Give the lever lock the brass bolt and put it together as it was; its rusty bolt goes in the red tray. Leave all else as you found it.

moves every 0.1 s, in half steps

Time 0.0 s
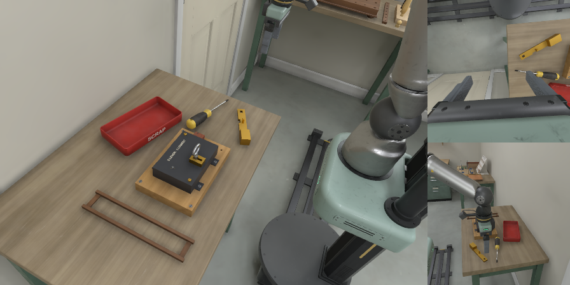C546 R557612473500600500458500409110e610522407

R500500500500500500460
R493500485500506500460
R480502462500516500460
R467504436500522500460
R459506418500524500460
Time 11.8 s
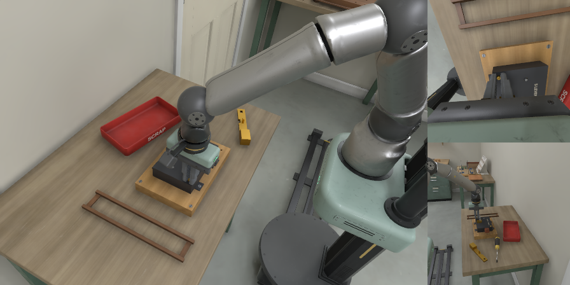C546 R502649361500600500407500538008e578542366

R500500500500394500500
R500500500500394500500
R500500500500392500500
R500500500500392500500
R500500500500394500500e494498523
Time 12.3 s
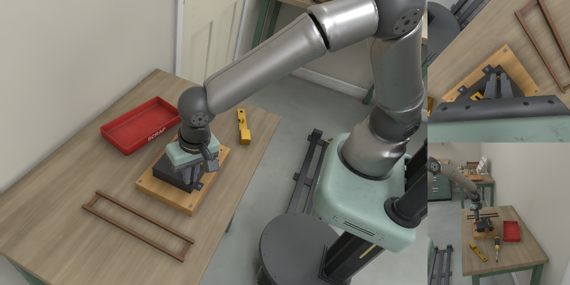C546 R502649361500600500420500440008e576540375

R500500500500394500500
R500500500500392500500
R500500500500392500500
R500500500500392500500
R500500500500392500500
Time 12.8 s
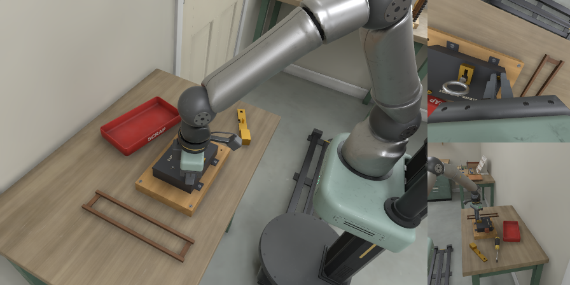C546 R502649361500600500510500401008e574540382

R500500500500394500500
R500500500500394500500
R500500500500394500500
R500500500500392500500
R500500500500392500500
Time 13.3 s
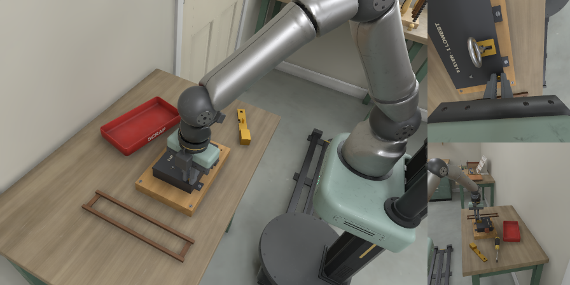C546 R502649361500600500590500457008e571540391

R500500500500392500500
R500500500500394500500
R500500500500394500500
R500500500500392500500
R500500500500392500500
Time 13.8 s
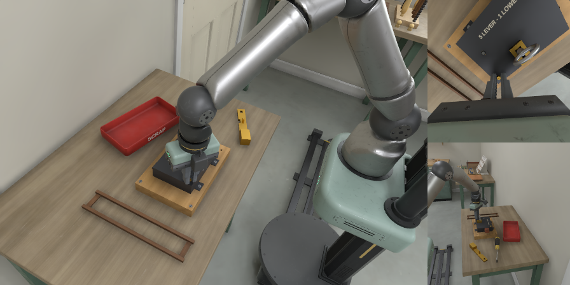C546 R502649361500600500583500555008e568542399

R500500500500392500500
R500500500500394500500
R500500500500394500500
R500500500500400500510
R500500500500438500506
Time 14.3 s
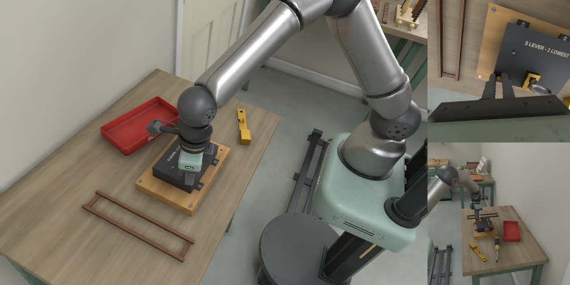C546 R502649361500600500503500600018e565546408

R500500500500480500500
hold
R500500500498508499500
R500500500498546499500
R500502500500588500500
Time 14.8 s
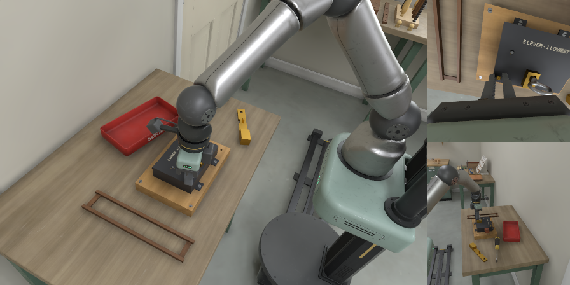C546 R502649361500600500523500597014e565546408

R501500498502604501500
R500498500500606500500
R500500500500608500500
R499500502500608500500
R500500500500606500500
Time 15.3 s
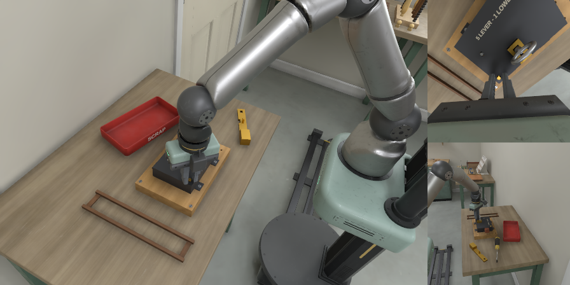C546 R502649361500600500595500531014e568542399

R500500500500606500500
R500500500500608500500
R500500500500608500500
R500500500500606500500
R500500500501606498500
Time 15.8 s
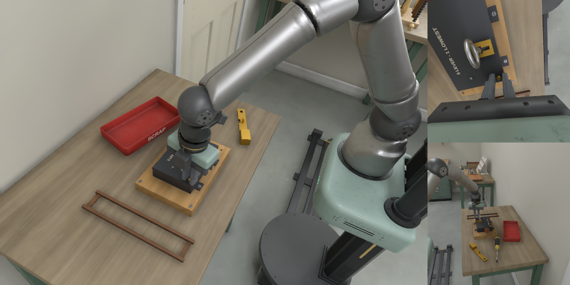C546 R502649361500600500576500434014e571540390

R500500500501608498500e509496462
R500500500500608500500
R501500498500606500500
R500500500500606500500
R500500500500608500500
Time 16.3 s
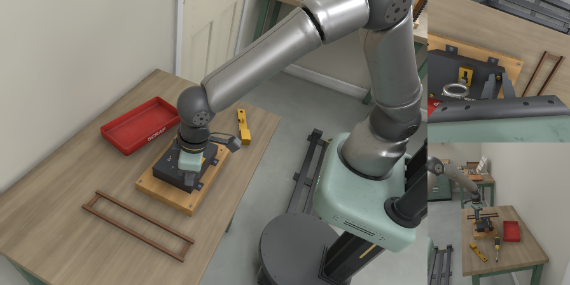C546 R502649361500600500483500401014e574540381

R500500500500608500500
R500500500500606500500
R500500500500606500500
R502500501500608500500
R500502500500608500500
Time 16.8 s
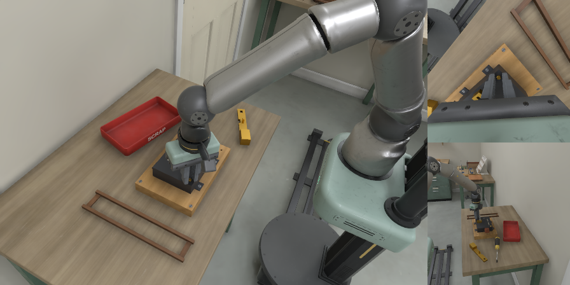C546 R502649361500600500407500464014e576540374

R500502500500606500500
R500500500500606500500
R500498500500606500500
R500500500500608500500
R500502500500608500500
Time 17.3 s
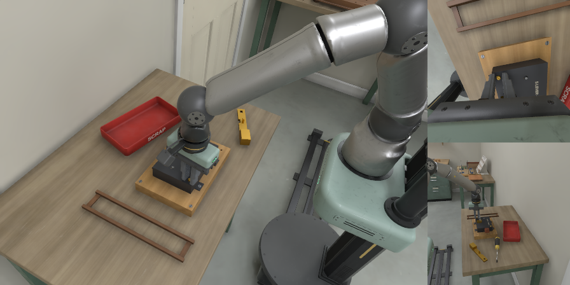C546 R502649361500600500421500562014e578542365

R500500500500600500500
R500498500500560500500
R500500500500520500500
hold
hold
R500500500500500500486
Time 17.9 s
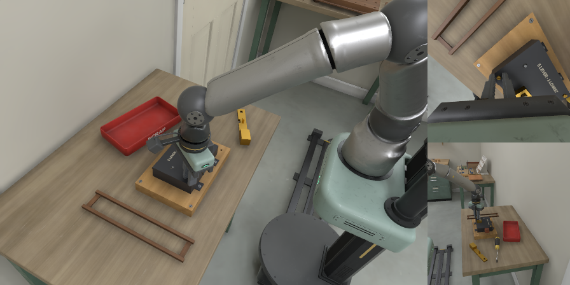C546 R502649361500600500449500586014e579543361

hold
hold
hold
R500500500500492500500
R500500500500454500500
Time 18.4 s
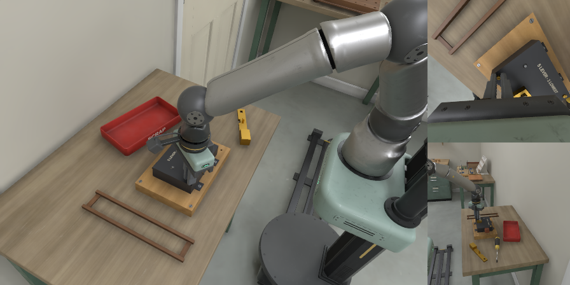C546 R502649361500600500447500585008e579543361

R500500500500414500500
R500500500500396500500
R500500500500392500500
R500500500500392500500
R500500500500394500500
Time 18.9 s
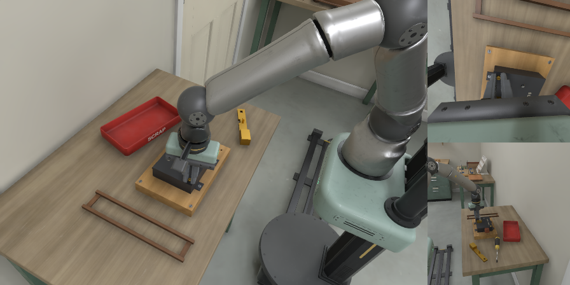C546 R502649361500600500402500518008e577541370

R500500500500394500500
R500500500500392500500e494498523
R500500500500392500500
R500500500500394500500
R500500500500394500500
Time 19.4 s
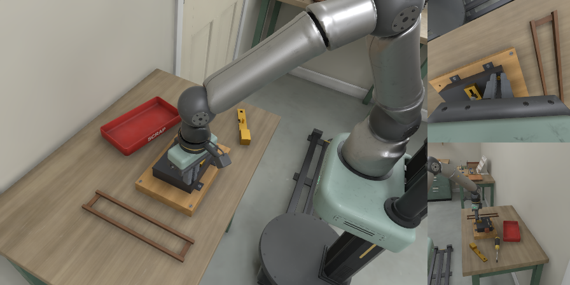C546 R502649361500600500442500419008e575540377

R500500500500392500500
R500500500500392500500
R500500500500394500500
R500500500500394500500
R500500500501392498500
